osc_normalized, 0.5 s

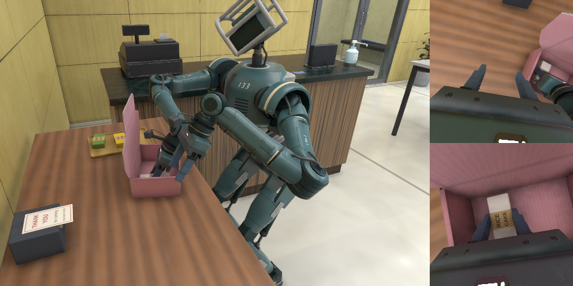R 484 77 29, 46 -19 -86, -37 -93 1, 45. L 469 276 169, 50 -8 -86, -14 -99 1, 64. Base. Camera 707 935 615, -42 -78 -46, -88 47 2

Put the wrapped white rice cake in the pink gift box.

[0.001, 0.001, -0.018, 0.001, 0.000, -0.009, -0.13, 0.000, 0.000, 0.000, 0.000, 0.000, 0.000, -0.17, 0.000, 0.000, 0.000]
